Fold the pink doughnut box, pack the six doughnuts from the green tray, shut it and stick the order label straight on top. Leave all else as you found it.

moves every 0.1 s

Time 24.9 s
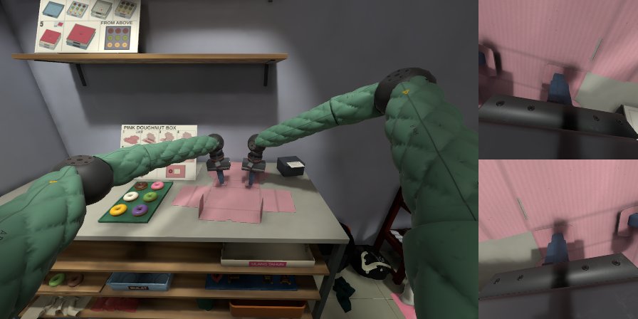C524 R514623445489599501401489508000e603506369 L478623448512599499401512508000e409551338

R500489499 L502490498500500501500
R501473499500500499500 L501474498500500502500e514491503
R502455499500500497500 L498456499501500503500e514480502
R502449498500500496500 L496448498501500504500e516478502
R501465498500500497500 L497465497
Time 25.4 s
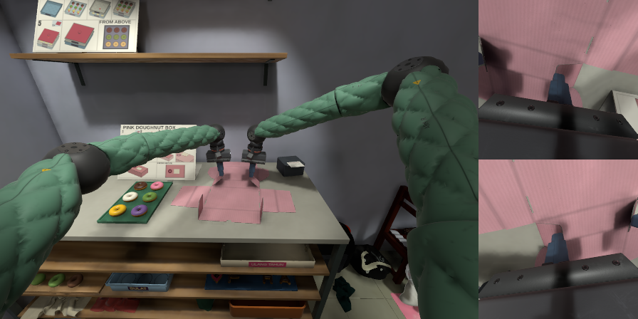C525 R515609444492600501401491508000e604499364 L478609448508600500401508508000e409542337

L498485499
R500500500
L500501501
hold
hold
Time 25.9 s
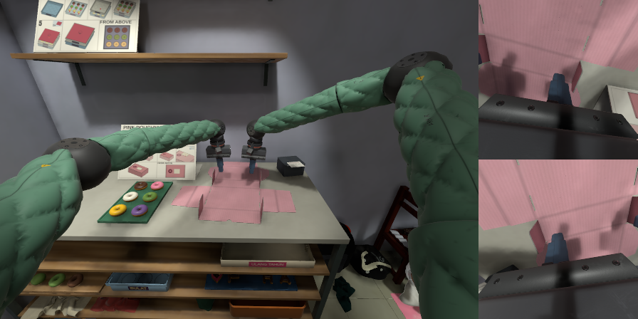C525 R515606445493600500401493508000e604498363 L478606448507600499401507508000e411541337

R500496497 L499496496
R500496497 L499496496
hold
hold
R500498499500498499540 L500499496500503500540
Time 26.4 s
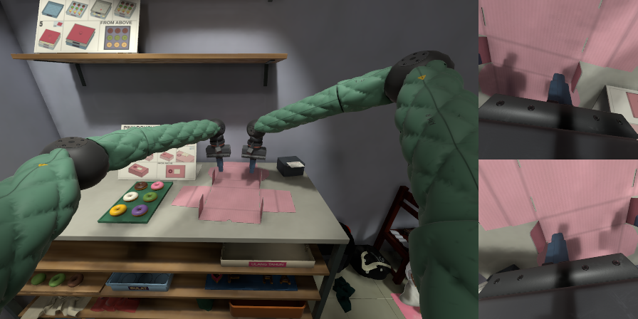C524 R515605444493600501401493508000e604498364 L478605448507600499401507508000e410540337

R500494499500486499540 L505498483501515501540
R501490499501472499540 L511497468502528502540e490499497
R503486499502464499540 L516496454503535502540e481496494
R507484499501463499540 L520496445503537502540e480496494
R512487500501463498523 L522500439503537502540e479499493
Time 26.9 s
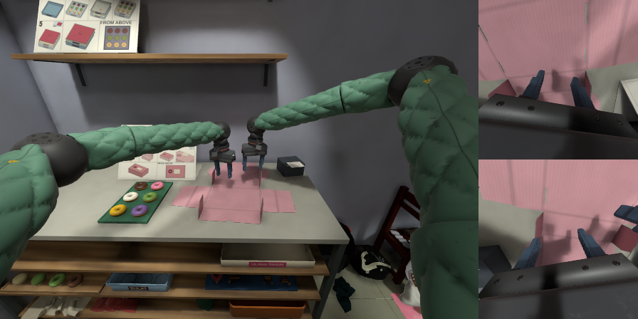C524 R517601445495600499407495464082e608501363 L484605431504600501414503551063e400536333

R518493500501463498500 L523504437502537502527e483500494
R520498500501463498500 L523510435502538503500e485504495
R519501499501464499500 L521514438502537503500e487507496
R514503499501464499500 L519515445502537502500e491509498
R510505498502464499500 L516514453502536502500e495510500
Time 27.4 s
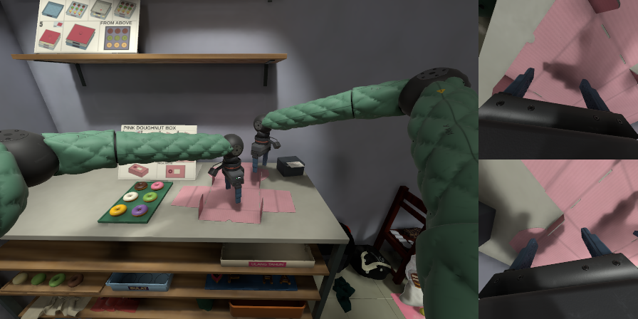C524 R526600445498600499448498415086e616507362 L494610401501600505463496593090e389534329

R504505498502463498500 L512511462502537502500e497511501
R501505498501466498500 L508507472502534502500e498510501
R500503499501477499500 L504503484501522501500e501509502
L502501493500509501500
R500497499500499500500
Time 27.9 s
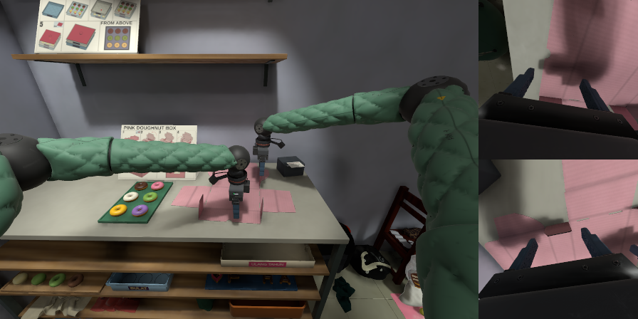C524 R527603445499600500492500400086e618511363 L498614389500600507509493599090e387536329

hold
R499498498 L499498499
hold
hold
L499499500
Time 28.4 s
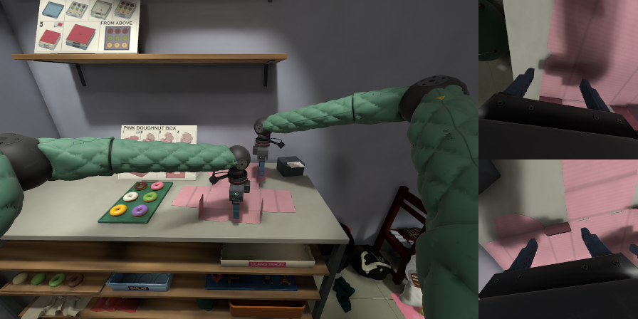C524 R527603445500600500492500400086e618510363 L498614389500600507509493599090e387536329

R499499500
L499500500
R499499499
hold
hold
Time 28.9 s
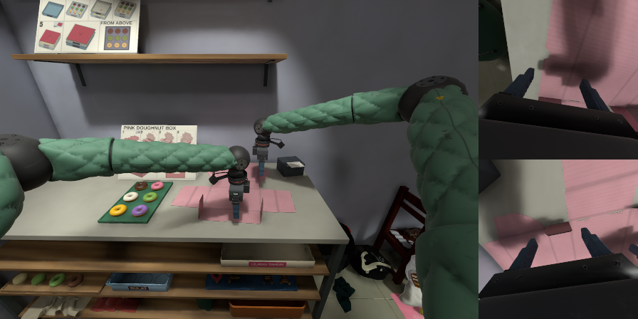C524 R527603445500600500492500400086e617510363 L498615390500600507509493599090e387536329

R500513499 L499504499499500500500
R500529499 L498510499
R500541498 L498515501499500500500
R499540498e483510513 L499515502
R499532495e480502511 L500514503
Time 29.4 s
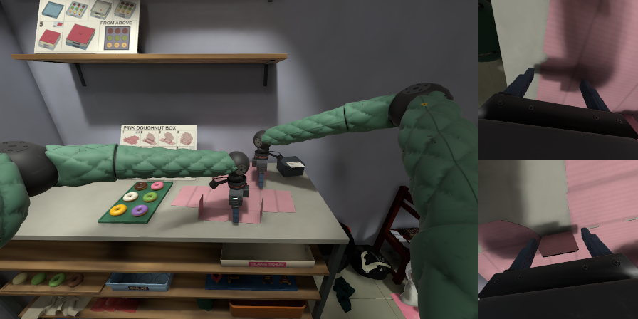C524 R527620445500600499491499400086e615514366 L498621391500600505509495599090e388540330

R499519494e485501508 L499511503
R499511494 L499508502
R500509495 L500505503
R500505497 L501503506
L501501509
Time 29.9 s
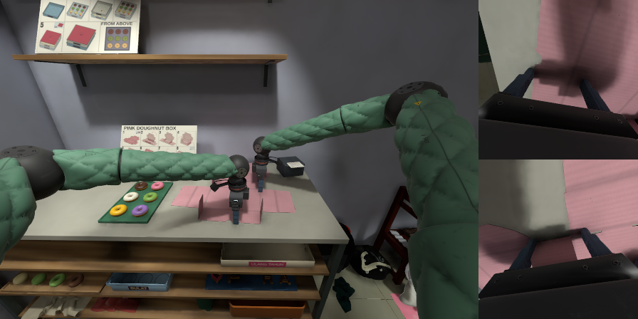C524 R527625444499600500492500400086e612513368 L498625393500600504509496599091e389543331

L501498508
L501495507501500499500e505500502
L501490506e503499501
L501485507e504496501
L501481510
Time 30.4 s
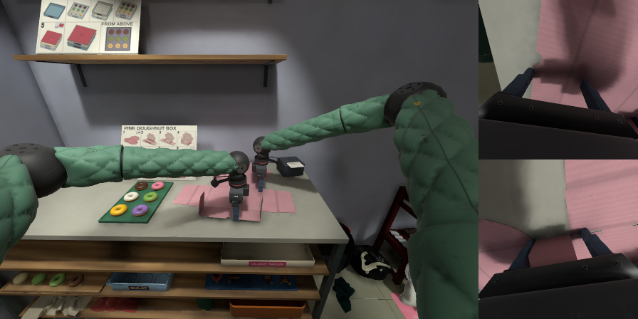C524 R527625445500600500492500400086e612514368 L498621395500600502510498599092e391542332

L501478514
L501478519
L501480523
L501485527
L501491528
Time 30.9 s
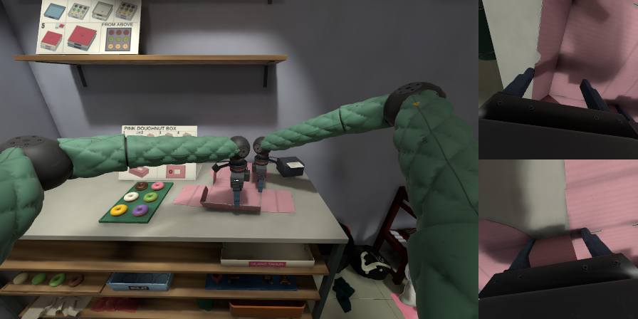C524 R527625445499600500492500400086e612514369 L499610404500600501510499599091e394538333

L501503525
L500515520503499500500e514511507
L500528514501499500500
L499540510502499500500
L499533503
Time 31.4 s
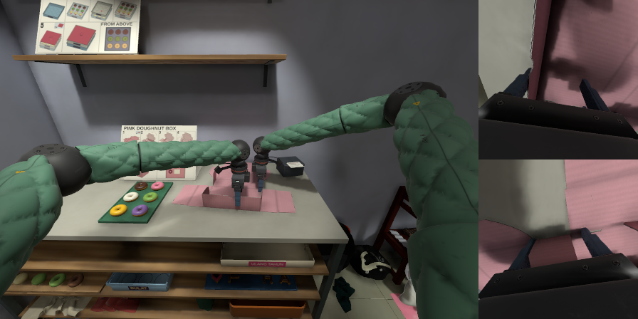C524 R526625444500600500492500400087e612514368 L499619410500600498509502600090e400543335

L499517500
L500508499502500500500
R500505498500501500500
hold
hold
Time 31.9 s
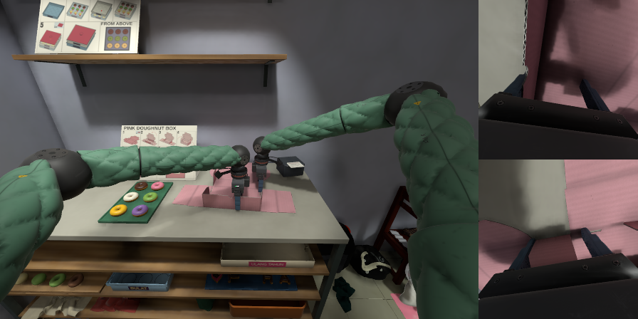C524 R527625444500600500491500400086e612513368 L500623410500600500509500600090e399546335

L498498494500500500460
L497498490500500500460
L497498488500501500460e497501499
R500503498 L497498490500501500460e498500499
R500494498500502500500 L496498494501501500460
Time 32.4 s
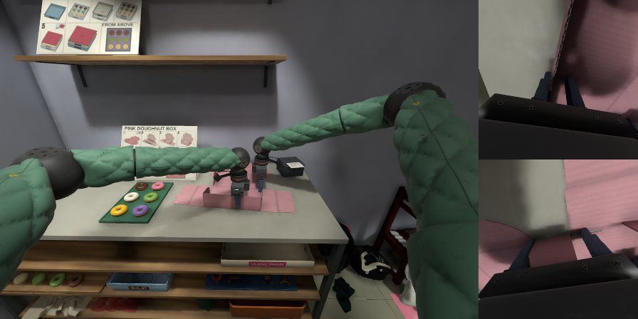C524 R527625445500600500491500400087e612514369 L499623404500600498511502599019e397545335

R501483498500504500500 L495499497502500500472
R500477498 L494500501502500500500
R500479498 L495500501
R499485496 L495499501
R499488493 L496498501502500500500
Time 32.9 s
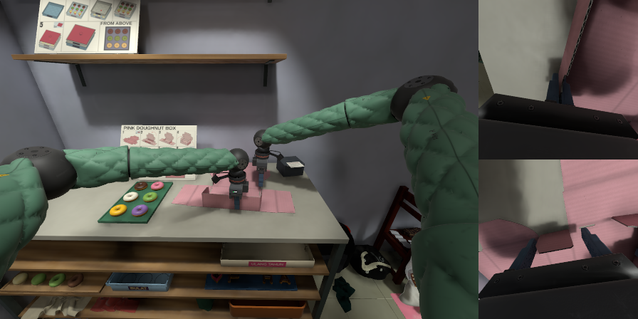C524 R527616444500600500488500401086e614510366 L498623400500600498512502599001e393544333

R498488490
R498485488
R498483485 L499498502
R498483481
R497486477
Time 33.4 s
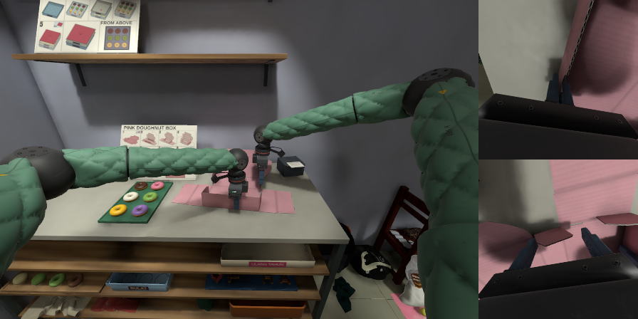C524 R526609437500600501488501401086e617506362 L497623400500600499513501599001e393544332

R497487475
R497491473
R497493472
R497497472
R497500474
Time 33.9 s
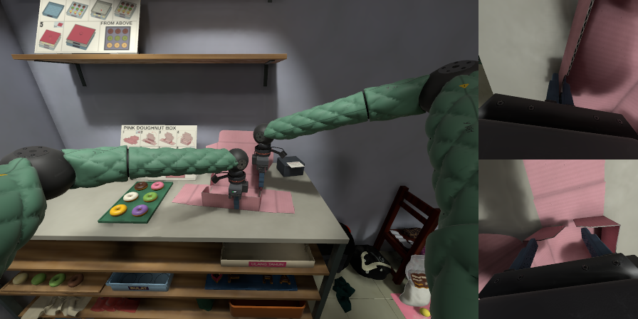C524 R525606425500600501488501401086e622503357 L497623400500600500513500599001e393544333

R497503477
R497504479
R498505483
R498505487
R499505492
